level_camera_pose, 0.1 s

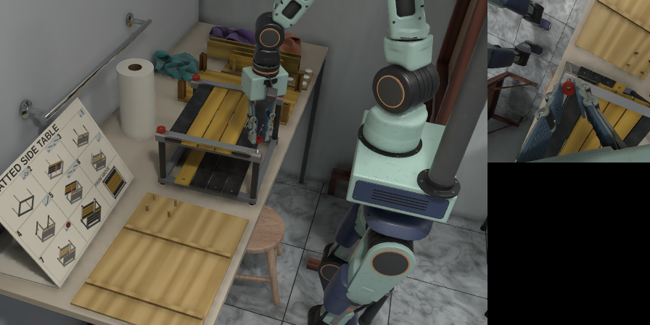R 92 806 1115, 0 100 0, -92 0 -40, 22. Camera 1049, 4 63 78, 100 -7 0
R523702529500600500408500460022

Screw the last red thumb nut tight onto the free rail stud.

R523705529500600500408500460018
